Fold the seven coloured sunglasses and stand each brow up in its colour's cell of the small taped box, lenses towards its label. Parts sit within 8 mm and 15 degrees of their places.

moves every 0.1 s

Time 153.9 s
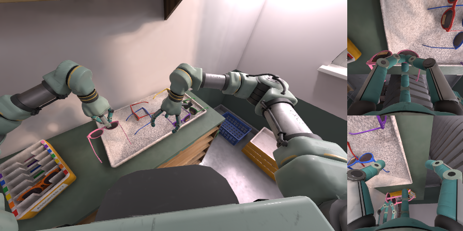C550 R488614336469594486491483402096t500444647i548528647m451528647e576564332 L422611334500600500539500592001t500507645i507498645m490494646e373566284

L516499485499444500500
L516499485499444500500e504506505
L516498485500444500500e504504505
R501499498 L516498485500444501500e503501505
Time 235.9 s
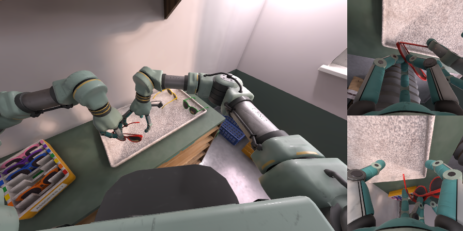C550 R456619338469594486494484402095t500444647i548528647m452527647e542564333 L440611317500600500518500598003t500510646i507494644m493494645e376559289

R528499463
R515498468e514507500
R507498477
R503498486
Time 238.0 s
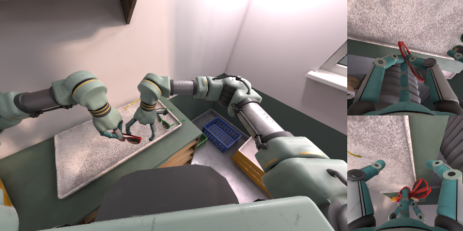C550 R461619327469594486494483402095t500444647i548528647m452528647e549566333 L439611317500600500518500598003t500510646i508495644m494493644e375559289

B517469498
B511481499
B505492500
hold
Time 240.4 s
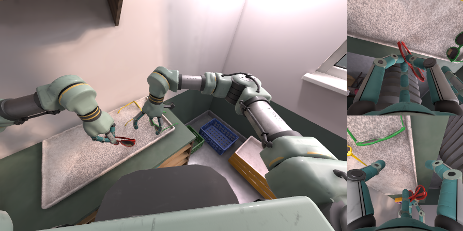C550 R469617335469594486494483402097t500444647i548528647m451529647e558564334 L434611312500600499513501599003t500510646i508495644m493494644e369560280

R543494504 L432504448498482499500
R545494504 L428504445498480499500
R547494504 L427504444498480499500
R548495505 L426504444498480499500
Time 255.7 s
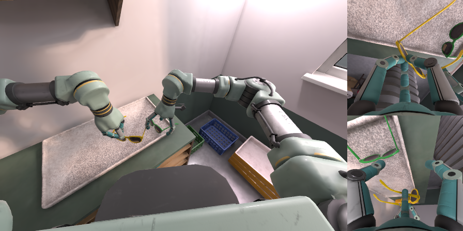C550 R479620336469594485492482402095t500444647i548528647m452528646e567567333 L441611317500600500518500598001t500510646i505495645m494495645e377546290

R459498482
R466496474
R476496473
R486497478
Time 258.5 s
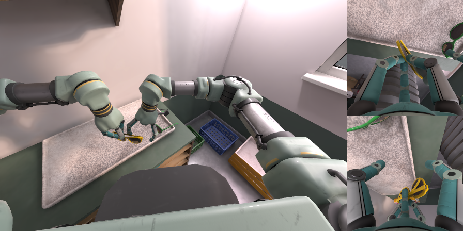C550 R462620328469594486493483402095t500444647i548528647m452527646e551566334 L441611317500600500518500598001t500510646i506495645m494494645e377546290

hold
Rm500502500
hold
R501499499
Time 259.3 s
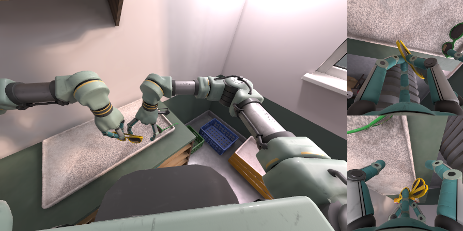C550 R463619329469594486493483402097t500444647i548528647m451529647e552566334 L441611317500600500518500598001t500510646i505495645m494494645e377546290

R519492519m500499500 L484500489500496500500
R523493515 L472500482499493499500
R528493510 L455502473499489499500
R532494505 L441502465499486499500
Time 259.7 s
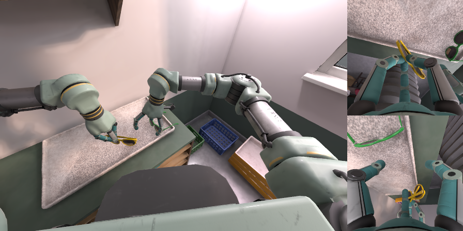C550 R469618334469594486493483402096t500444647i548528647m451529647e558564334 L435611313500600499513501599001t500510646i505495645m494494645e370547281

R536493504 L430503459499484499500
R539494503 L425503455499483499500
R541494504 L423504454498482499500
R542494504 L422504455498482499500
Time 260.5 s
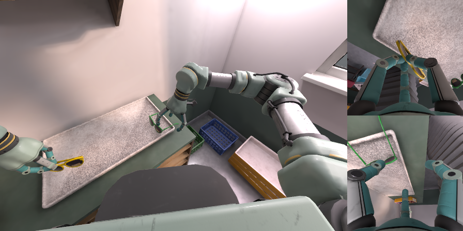C550 R494614338469594486493483402096t500444647i548528647m451529647e582562330 L387614286505600497475504597001t500510646i505495645m494494645e355557220

R541494504 L421503454497482500500e511511441
R541494505 L421504455497482500500e512509452
R541494505 L421504455497482500500e511504462
R541494505 L421503456498482500500e509501473
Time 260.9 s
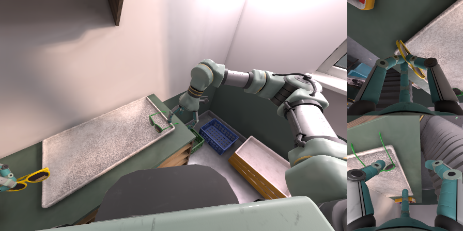C550 R508612341468594486492483402096t500444647i548528647m451529647e594560326 L357616269508600495453508588001t500510646i505495645m494494645e360560201

R541495504 L421503455497482500500e506496482
R541495504 L421503455497482500500e503494491
R541494504 L421504455497482500500e499494502
R540494504 L422503456497482501500e496494510
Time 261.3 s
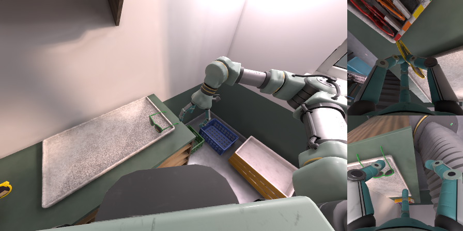C550 R520611343468594486492483402096t500444647i548528647m451529647e604558320 L335617256510599494438511578001t500510646i505495645m494494645e362559196

R539494504 L424503458497483501500e492494521
R537495503 L429503461497484501500e490494530
R532495503 L439502467497486501500e489496537
R526496502 L450501474498488501500e489498540
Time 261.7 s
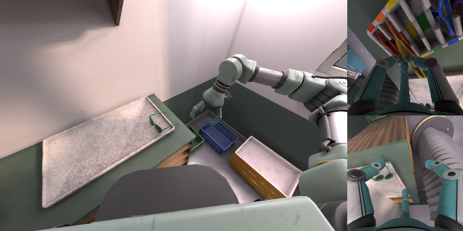C550 R533609345468594486492483402096t500444647i548528647m451529647e612557315 L308619240512599493423514563001t500510646i505495645m494494645e359557204

R518497501 L466500482498492501500
R512498500 L480499490
R506498500 L491498496
R503498500500501500500
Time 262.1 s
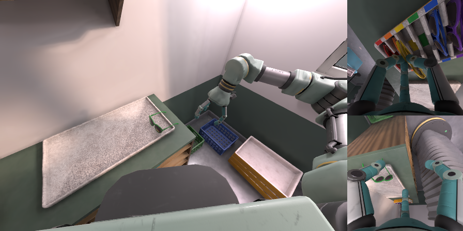C550 R538609345468594486492483402096t500444647i548528647m451529647e614556312 L299620235512599493419514557001t500510646i505495645m494494645e357557212

R502499499 L500498500
L501498500500500501500
R501499499500500500500
hold
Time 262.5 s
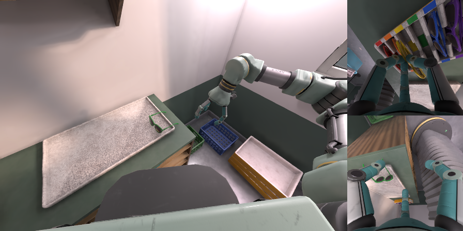C550 R538609345468594486491483402096t500444647i548528647m451529647e614556312 L298620235512599493419514557001t500510646i505495645m494494645e357557212

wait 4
L502498499
hold
hold
hold
L502500499
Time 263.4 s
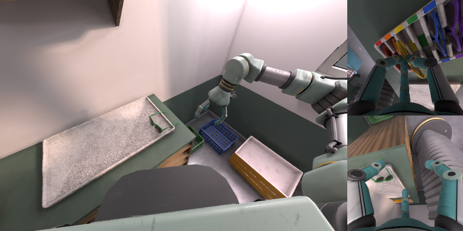C550 R538609345469594486492483402096t500444647i548528647m451529647e614556313 L298620235511599493419514557001t500510646i505495645m494494645e357557212

L503502499501501501500
L504508499502502501500
L504515499502503502500
L503523499
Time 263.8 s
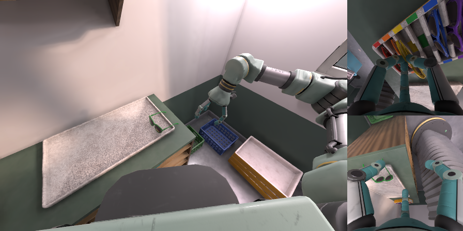C550 R538609345469594486492483402096t500444647i548528647m451529647e614556313 L299622235510599494420512558001t500510646i505495645m494494645e357558210

L502528499
L501529499
L501525500t500489495i488508492m512508493
L501517499t500496499i496503498m504503498
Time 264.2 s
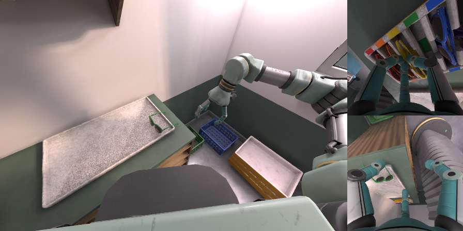C550 R538609345469594486491483402096t500444647i548528647m451529647e614556313 L299632235510599494420511559001t500510646i505495645m494495645e357560211

L502509499t500501500i501500500m499500500
L502503499t500502500i502499500m498499500
Lt500503499i503499499m497498499
Lt500504499i503498499m497498499
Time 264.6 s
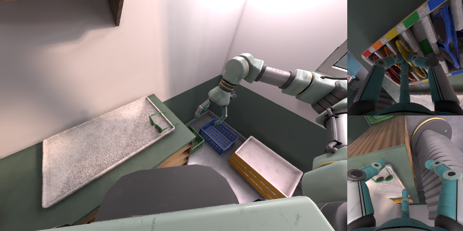C550 R538609345468594486492483402096t500444647i548528647m451529647e614556313 L299635235509599494420511559007t500513646i508493645m492493645e357560211

Lt500507499i507497500m493497500
Lt500505500i507497501m493498501
Li506498502m494498502
L501496499t500501501i504499501
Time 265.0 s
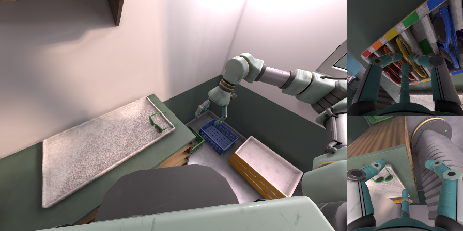C550 R538609345469594486491483402096t500444647i548528647m451529647e614556313 L299635235509599494420511559020t500519646i515491646m485491646e357560211

L501493499
L503484499t500509500i509495500m491496500
L505472501500501500500t500516500i515492500m485492500
L512465506500503500500
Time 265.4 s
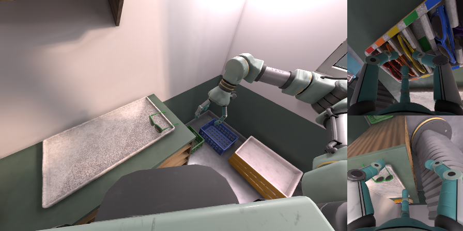C550 R538609345469594486492483402096t500444647i548528647m451529647e614556312 L300630235509599494421511560042t500530647i525486647m475486646e357559210

L522463515500507500500e504494483
L536471525500511499500e505498481
L550481536501516499500
L561491544501519499500
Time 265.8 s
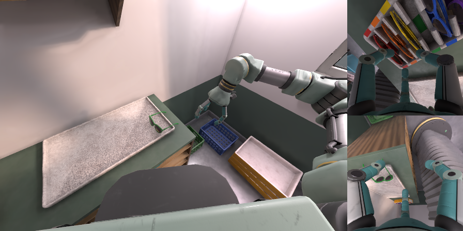C550 R538609345469594486492483402096t500444647i548528647m451529647e614556313 L309622243509599493427511568055t500535647i531482647m470482646e359558203

L569496549501521499500
R501499499 L573498552501523499500e499502504
L575498553501523498500e496502513
L575498554502523498500e494503521
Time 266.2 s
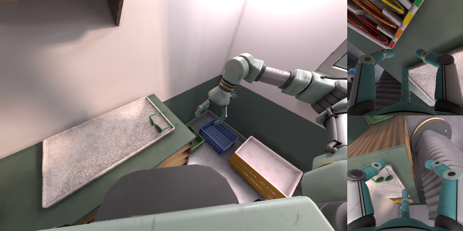C550 R538609345469594486492483402096t500444647i548528647m451529647e614556313 L334621262507599492449511585055t500535647i531482647m469482646e359558202

L575498554502523498500e492500530
L574499554502523499500e491499538
L574499553502523499500
L574498553502523499500
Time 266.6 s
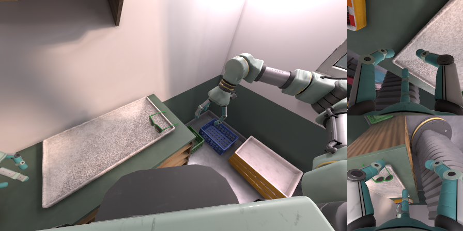C550 R538609345469594486492483402096t500444647i548528647m451529647e614556312 L358621280506599492473510596055t500535647i531482647m469482646e356558213

L574498553502523499500
L575498553502523499500
L575498553502523499500
L574498553502524499500
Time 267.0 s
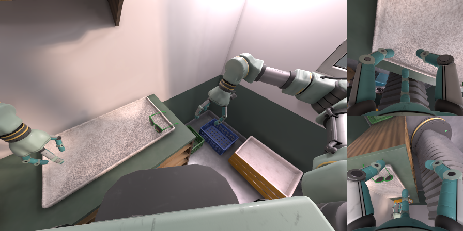C550 R538609345469594486492483402096t500444647i548528647m451529647e614556312 L381621299504600492499508600055t500535647i531482647m469482646e354556234

L574499552502523499500e515491583
L574498553503523499500
L574498553503523499500
L574498553503523499500
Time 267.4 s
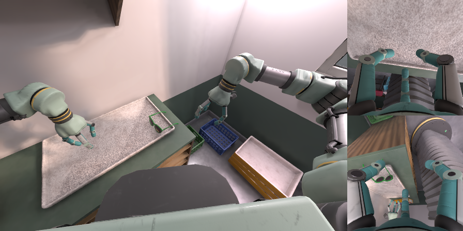C550 R538609345469594486492483402096t500444647i548528647m451529647e614556312 L405620317503600493526506596055t500535647i531482647m469482646e360553261

L574499552502523500500
L574499552503523500500
L573498552503523500500
L573498553503523500500
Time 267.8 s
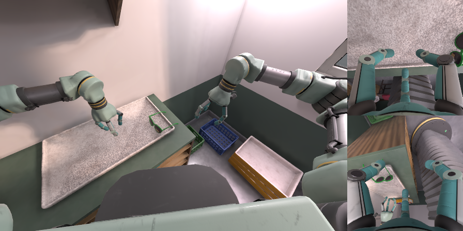C550 R538609345469594486492483402096t500444647i548528647m451529647e614556312 L429620335501600495550504586055t500535647i531482647m469482646e374552287

L573498553503523500500
L572498552503523500500
L570499550503522500500
L563499545503520500500
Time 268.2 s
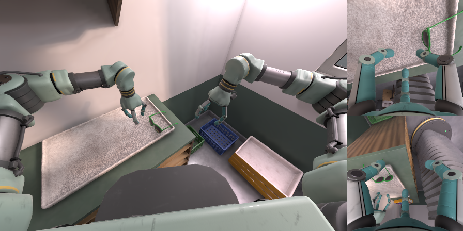C550 R538609345468594486492483402096t500444647i548528647m451529647e614556311 L452620353500600497571502571055t500535647i531482647m469482646e396551307

L552499537503516500500
L537498526503512500500
L522498515502508499500
L511498507
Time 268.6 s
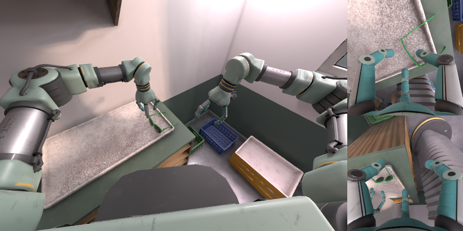C550 R538609344468594486492483402096t500444647i548528647m451529647e613556311 L464620361499600499579501561055t500535647i531482647m469482646e411551315

hold
hold
hold
hold
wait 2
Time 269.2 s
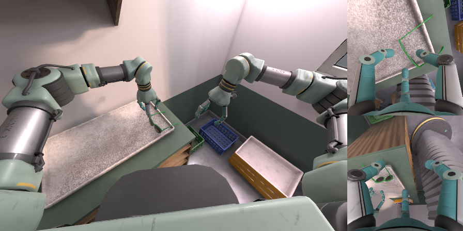C550 R538609345468594486492483402096t500444647i548528647m451529647e614556311 L465620362500600500580500560055t500535647i531482647m469482646e413551316

L497499498
hold
L497500498
hold
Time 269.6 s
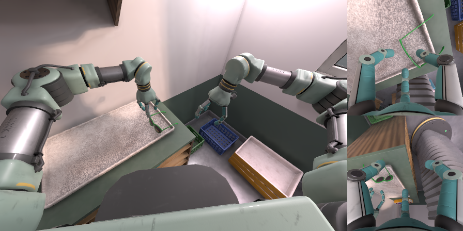C550 R538609345468594486492483402096t500444647i548528647m451529647e614556311 L465620362500600500580500560055t500535647i531482647m469482646e412551315

hold
hold
L499501496t500498500i498501500m502501500
L499505493t500489500i491505500m509505500
L500515491t500488500i490506500m510506500
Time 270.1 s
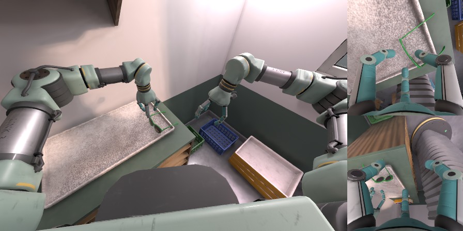C550 R538609345468594486492483402096t500444647i548528647m451529647e614556311 L464621362500600500580500560050t500533647i529484647m471483646e412551315

L500525490t500495500i496502500m504502500
L500533492t500495500i495503500m504502500
L499535495t500495500i495503500m504502500
L499527498t500495500i495503500
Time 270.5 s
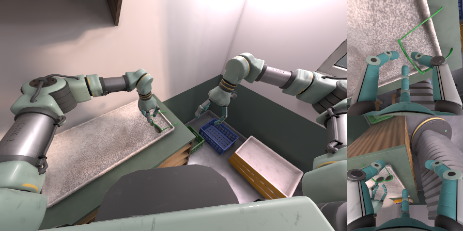C550 R538609345468594486492483402096t500444647i548528647m451529647e614556311 L465631359500600500580500560033t500523647i521488647m478487647e411557315

L499517499t500495500i495503500m504503500
L500507499t500495500i495503500m504503500
Lt500495500i495503500m504502500
Lt500495500i495503500m504502500
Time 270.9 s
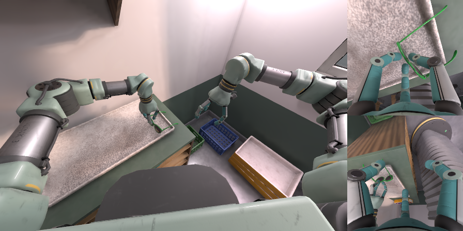C550 R538609345468594486492483402096t500444647i548528647m451529647e614556311 L465636359500600500580500560020t500517647i515491647m483490647e412560315

Lt500495500i495503500m504502500
Lt500495500i495503500m504502500
L499499499t500495500i495503500m504503500
Lt500497500i495503500m505503500
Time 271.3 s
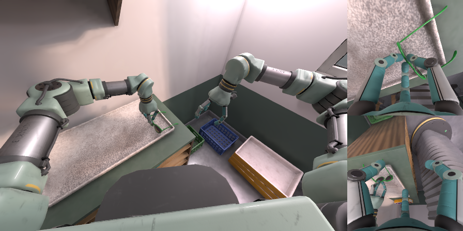C550 R538609345468594486492483402096t500444647i548528647m451529647e614556311 L465636359500600500580500560010t500512647i510494648m488493647e412560315

Lt500500499i499501499m505503500
Lt500495497i493504496m505503497
Lt500488494i487508491m511507492
L499498499t500483491i482512487m515510488
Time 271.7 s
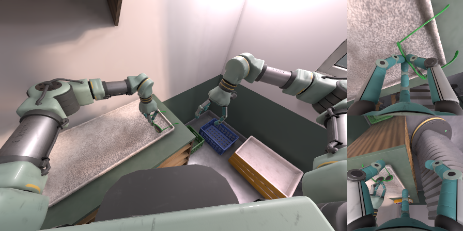C550 R538609345468594486492483402096t500444647i548528647m451529647e614556311 L465636359500600500580500560003t500511646i506494646m493494645e412561315

L499495498t500483491i485512489m513510490
L499489498m514510490
L499474498i487513490
L499458499t500485492
